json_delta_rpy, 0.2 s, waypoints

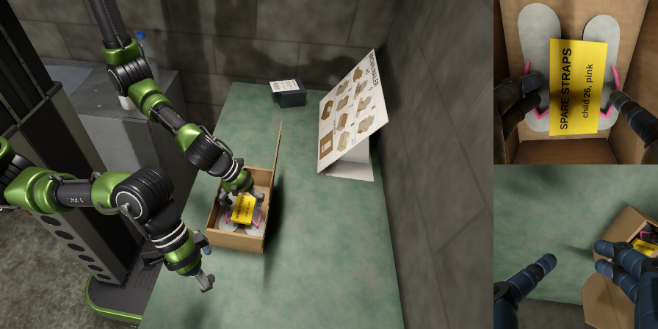R 445 -259 193, 21 21 -96, -52 85 7, 40, tips 0 -29 145, 12 27 146, -12 28 146. L 476 -2 49, 12 0 -99, 99 -1 12, 73, tips 0 45 145, 12 -44 147, -12 -45 147. Base. Camera 577 -500 804, -12 65 -75, 99 17 0

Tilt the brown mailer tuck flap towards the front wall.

{"right": {"position": {"x": -0.1, "y": 0.1, "z": 0.1}, "grip": 0.32, "thumb": {"thumb_x": 0.0, "thumb_y": -0.2, "thumb_z": -0.5}, "index": {"index_x": 0.0, "index_y": 0.4, "index_z": 0.1}, "middle": {"middle_x": 0.0, "middle_y": 0.4, "middle_z": 0.1}}, "left": {"position": {"x": -2.6, "y": -0.5, "z": 18.6}, "thumb": {"thumb_x": 0.0, "thumb_y": 0.2, "thumb_z": 0.0}, "index": {"index_x": 0.0, "index_y": -0.4, "index_z": 0.0}, "middle": {"middle_x": 0.0, "middle_y": -0.5, "middle_z": 0.0}}, "base": {"forward": 0.0, "left": -0.1, "turn_left": 0.0}}
